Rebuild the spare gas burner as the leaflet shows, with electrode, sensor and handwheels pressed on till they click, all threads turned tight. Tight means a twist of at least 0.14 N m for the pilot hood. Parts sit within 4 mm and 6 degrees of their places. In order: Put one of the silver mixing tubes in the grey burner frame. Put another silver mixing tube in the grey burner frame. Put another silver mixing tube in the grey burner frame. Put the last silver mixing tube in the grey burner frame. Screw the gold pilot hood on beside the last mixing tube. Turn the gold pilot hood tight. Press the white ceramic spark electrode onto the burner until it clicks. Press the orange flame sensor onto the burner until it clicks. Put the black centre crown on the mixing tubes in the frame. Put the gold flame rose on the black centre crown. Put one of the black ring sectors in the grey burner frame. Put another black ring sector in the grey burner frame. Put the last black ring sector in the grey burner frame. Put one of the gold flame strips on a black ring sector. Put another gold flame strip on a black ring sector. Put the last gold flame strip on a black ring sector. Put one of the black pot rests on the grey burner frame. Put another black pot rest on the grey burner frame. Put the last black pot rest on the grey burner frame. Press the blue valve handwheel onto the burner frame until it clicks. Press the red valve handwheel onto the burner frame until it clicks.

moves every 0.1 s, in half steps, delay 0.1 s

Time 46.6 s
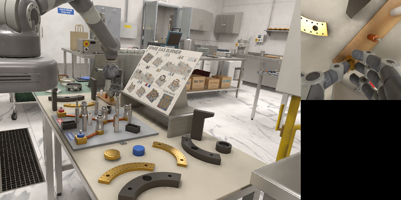C515 R449581585504599512528488595009t500486675i530510676m500518678r470508676e413457504

R503436459500476500500
R505450444500460500500
R505472437497448501500
R507486438497442501500
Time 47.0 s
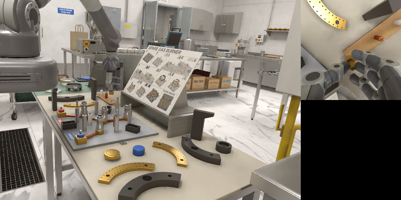C515 R450572573500599513495487599009t500486675i530509676m500518679r470508676e418442496

R506492439499440502500
R505492437499438502500e542464465
R507492438497440501500
R507492438498440499500
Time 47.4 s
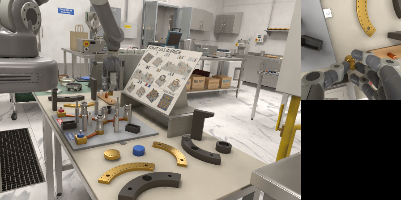C515 R451570561495599511455488588009t500486675i530509676m500518679r470508676e427433488

R507492438500440500500
R505492437499440502500
R505492437497440501500
R504492438497440501500
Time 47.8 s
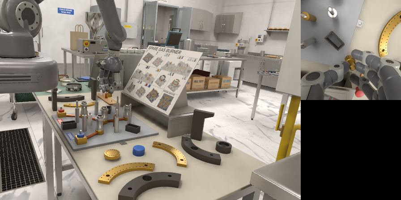C515 R452569545490599507416488553009t500486675i530509676m500518679r470508676e436427479

R504492438499440502500
R507492438499440502500
R506492439500440500500t500506498m500489496e518482469
R504492438500440500500
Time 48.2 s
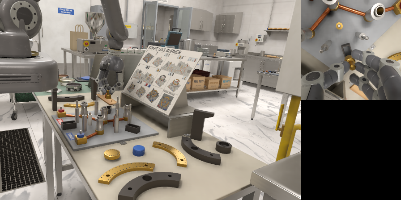C515 R453567533488599503402488515009t500486675i530509676m500518679r470508676e442422471

R502492437497442501500
R506496432497446501500
R506500432500454500500
R503510447500472500500
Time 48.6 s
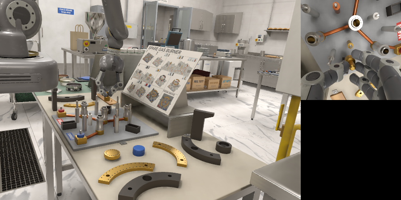C515 R454566518488599498404488474009t500485675i530509676m500518678r470508676e445418463

R502518471
R500514488
R501504498497500501500
hold
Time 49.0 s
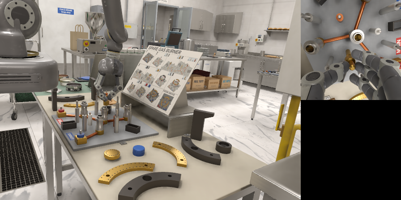C515 R454569514488599496406488469009t500485675i530509676m500518678r470508676e447419463

hold
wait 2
R500500500
R502502501500500504500
R503504502499500509500
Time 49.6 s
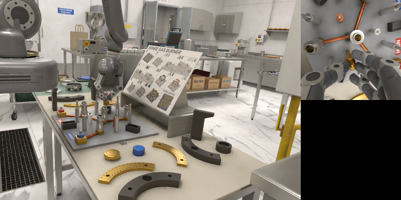C515 R454569514488599496406487470009t500485675i530509676m500518678r470508676e448419463

R503504502499500509500
R503506499498500506500
R500508500
R500510500
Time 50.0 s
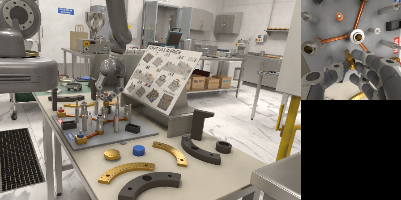C515 R455570514482598495406482470009t500485675i530509676m500518678r470508676e451422463

R500510500
R500510500
R500510500
R500506500
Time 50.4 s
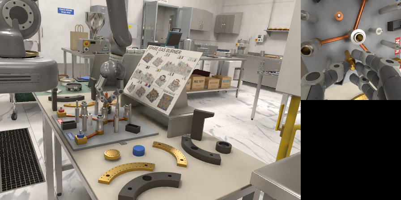C515 R455573514482598495406482470009t500485675i530509676m500518678r470508676e452423464

hold
hold
R502504497500548500500m500488496r500499500
R502504494500596500500e483486494
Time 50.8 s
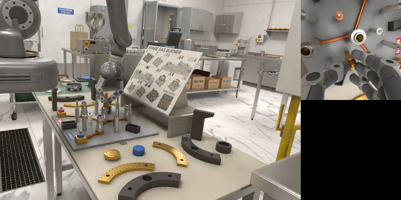C515 R455573514482598499402482495008t500486675i530509676m500518678r470508676e452422464

R500504493500608500500
R499504494500610500500
R497504493500612500500
R496504495500612500500
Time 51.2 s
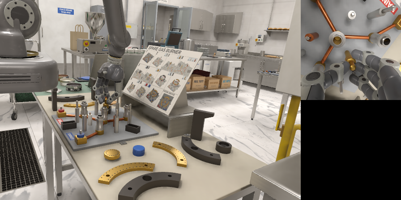C515 R455573513486598512424482562008t500486675i530509676m500518678r470507676e446418462

R495504497500610500500e449486512
R495504497500608500500
R494504498500602500500t500505499
R496504500500594500500
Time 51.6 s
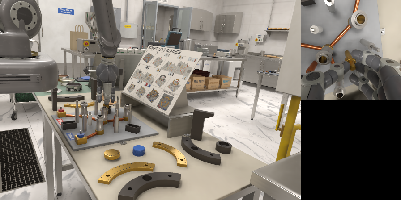C515 R454573512499598519493481598008t500486675i530509676m500518678r470507676e434415465

R494504501500584500500
R496504502498574499500
R496504502498570499500
R496504502500568500500
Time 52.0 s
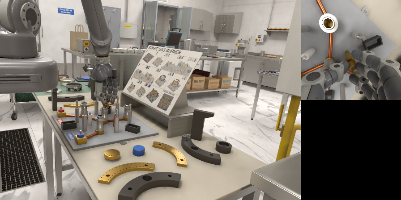C515 R453573513509598516550482585009t500486675i530509676m500518678r470507676e418415471

R498504503500568500500
R498504503498566499500e401530539
R498504503499568497500
R498504503499576497500
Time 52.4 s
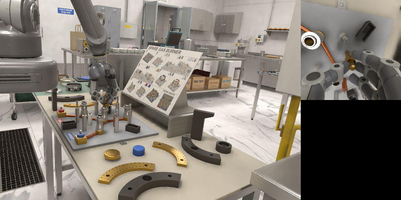C515 R453573513516598509585482549009t500486675i530509676m500517678r470507676e399421478

R500504504500584500500
R498504506500590500500
R501504506498596499500e405582536
R501504506498600499500
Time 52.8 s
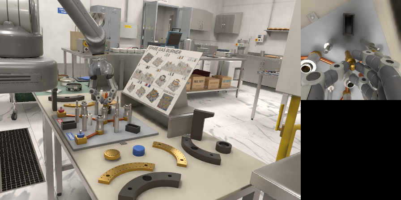C515 R453573514517598497597483484009t500485675i530509676m500517678r470507676e378435486

R503504507499606497500
R504504505501610498500
R504504505500610500500
R507504504500610500500e501570536
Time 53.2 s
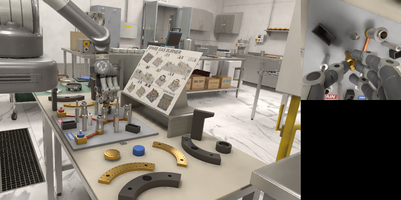C515 R453573515508598484545482413009t500486675i530509676m500518678r470507676e370451493

R508504503500612500500
R506504502500610500500
R507504500500610500500
R507504497500612500500
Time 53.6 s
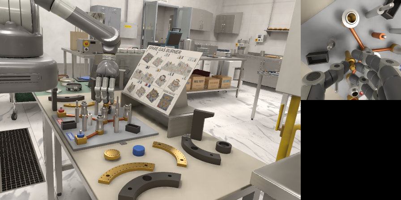C515 R454573515495598482474482405009t500486675i530509676m500518678r470507676e372462499

R507504497502610501500e516542520
R505504496502596501500
R504504498499554502500
R503504499499518502500
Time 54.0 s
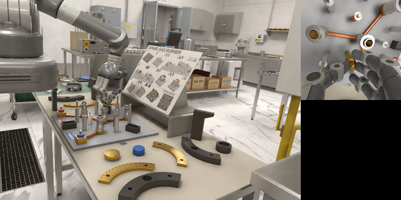C515 R455573514485598489422482441009t500486675i530509676m500518678r470507676e375469502

Rt500505498m500487495
hold
R500504500t500503499m500491497
Rt500501500m500498499
Rt500499500i500501500m500501500r500501500
Rt500497500i500503500m500502500r500503500
R498502499500484500500t500496500i500504500m500503500r500504500
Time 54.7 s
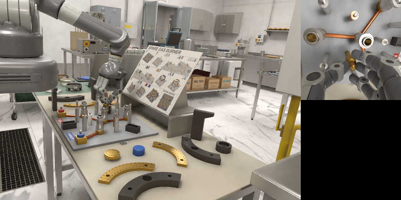C515 R455574515485598490421481442012t500485675i530510676m500520679r470508676e375469503

R497500501501442498500t500493500i500507501m500505500r500508501
R496500502504404498500t500493500i500508501r500510501
R494500501504388498500i500507501m500500499r500509501
R493498500503386499500i500505501r500506501e477460476
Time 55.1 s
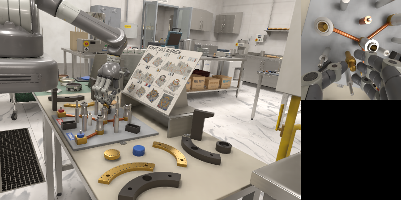C515 R454574515494599485471484406023t500478675i530518677m500524679r470518677e373462499

R493498500503388499500i500503501
R494500498503388499500r500502501
R497498498503388499500m500499500
R498498496504388500500
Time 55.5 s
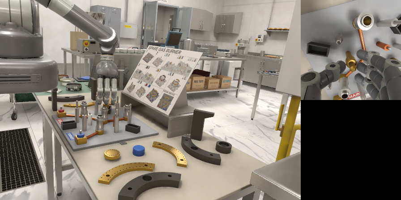C515 R453574515507599488554486417022t500477675i530521678m500522678r470521678e372451494

R498500496503394502500e525434473
R499500494502398501500
R499500494501400503500
R500498496501402503500
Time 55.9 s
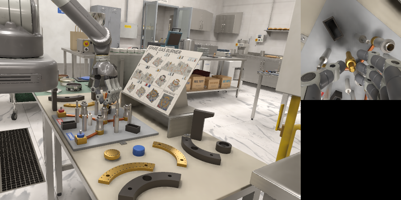C515 R453574514511599496596488473022t500477675i530521678m500522678r470521678e381436488

R503498495501400503500
R500498496499398502500e578448474
R502498497499398502500
R502500497498398503500
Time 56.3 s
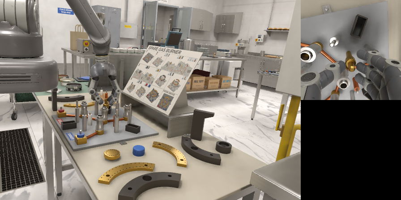C515 R453574513509599504587490549022t500477675i530521678m500522678r470521678e399423481

R504500498498398503500e580474475
R504498498498394503500
R503498499496388502500
R504500500497388501500
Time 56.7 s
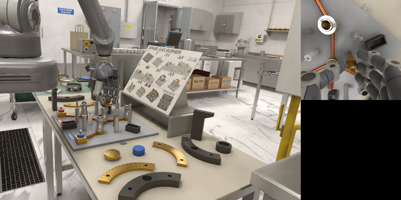C515 R453574513502600507523492597022t500477675i530521678m500522678r470521678e416419476

R503500502497388501500e549498486
R503500502496388500500
R502500501497388498500
R502500501498388499500
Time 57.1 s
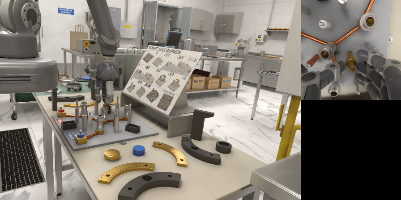C515 R454574513497600504431496572022t500477675i530521678m500522678r470521678e426418473

R502498501498390499500e530502493
R501498503498388496500
R498500503499388497500
R499502502499388497500
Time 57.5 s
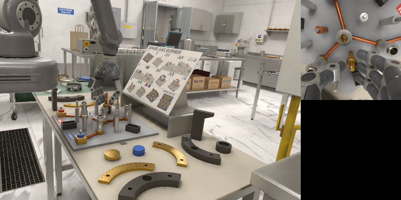C515 R454574514498600500400498504022t500477675i530521678m500522678r470521678e433418471

R500500500499388497500
R497500501502388497500e523500486
R497500501503408499500
R500500500501452498500
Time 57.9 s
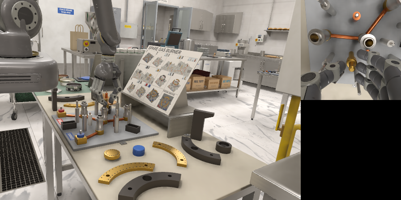C515 R454574514500600500432500427022t500477675i530521678m500522678r470521678e439419468

R502500501500488500500
hold
hold
hold
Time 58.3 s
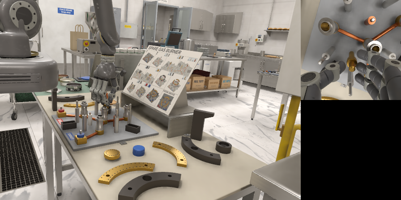C515 R454574514500600500442500419022t500477675i530521678m500522678r470521678e439419468

hold
R498500499
hold
hold
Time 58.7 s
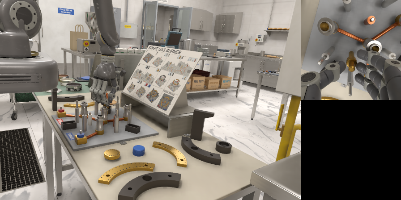C515 R454574514500600500441500419021t500477675i530521678m500521678r470521678e439419468

Rt500501500i500498500m500498500r500498500
Rt500504500i500495500m500496500r500495500
Rm500496500
Rt500504500i500495500m500496500r500495500
Rt500504500i500495500m500496500r500495500
Rt500504500m500501500
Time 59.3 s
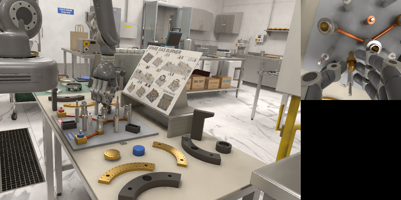C515 R454574514500600500441500419014t500481675i530516678m500518678r470516678e439419468

R500500500t500504501m500501500
Rt500502499m500498499
Rt500513494i500493497m500491497r500493497
Rt500522488i500488495m500485495r500488495
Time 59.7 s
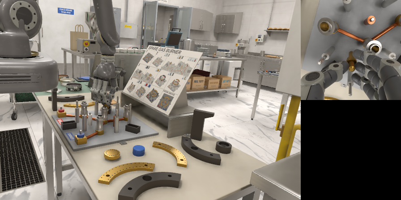C515 R454574514500600500441500419010t500484675i530511678m500518678r470512678e439419468

R498500499500502500500t500523488i500488495m500485495r500488495
R499500497500540500500m500484495
R498500496500586500500t500520490m500483494
R498500496501608498500t500518491i500499500r500499500e458496518
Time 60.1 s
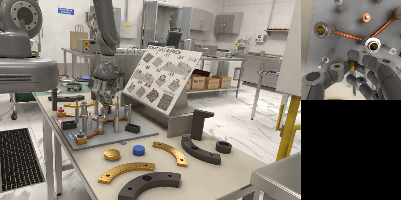C515 R454574514500600500413500451008t500487674i530500673m500518678r470500673e437419469

R498500496501614498500t500516493i500501501m500484495r500501501
R498500496500616500500t500515493i500502501m500485495r500502501
R497500498500614500500t500514494i500502501r500502501e455502518
R497500498498614499500t500512495i500502501m500487496r500503501
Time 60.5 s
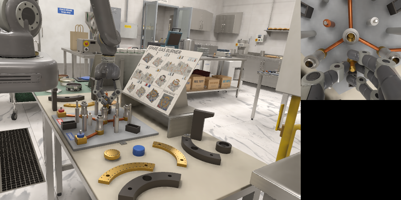C515 R454574514499600500403499525008t500487674i530501674m500518678r470501674e428419473

R496500500498616499500t500511495i500502501
R496500500500614500500t500511495i500502501m500488496r500502501
R496500500501614498500t500510495i500502501r500502501e449508520
R496500502498614499500t500510496i500502501
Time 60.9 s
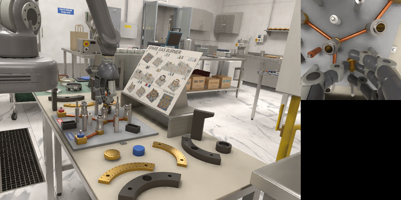C515 R454574513500600500468500595009t500486675i530504675m500518678r470504675e419420477

R496500502500614500500
R497500501500614500500t500510496e447516520
R499500502500614500500
R498500503498614499500
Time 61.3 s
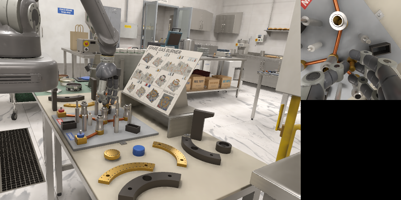C515 R453574513500600500544500590009t500486675i530504675m500518678r470505675e408423481

R499500502500614500500e443526523
R501502503501612498500
R501500503498612499500t500509496
R501500503500612500500
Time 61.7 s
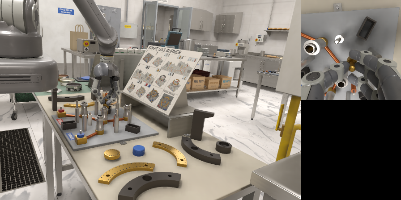C515 R453574513500600500597500523009t500486675i530504675m500518678r470505675e395430486

R502502501500612500500e445538522
R502500501500612500500
R502500501500612500500
R502500501500612500500e450548518
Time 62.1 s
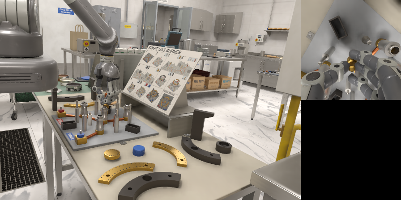C515 R453574514500600500580500440009t500485675i530504675m500518678r470505675e384438491

R503500499500608500500
R503500499500606500500
R503502499500608500500
R501500498500608500500e459556512
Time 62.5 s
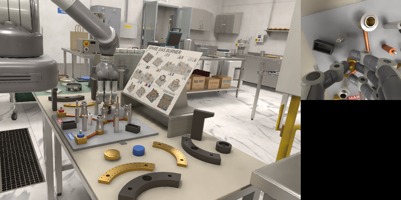C515 R454574514500600500498500400009t500485675i530504675m500518678r470505675e375449494

R501500498500606500500
R501502498500606500500
R501500498500606500500
R499500497500586500500
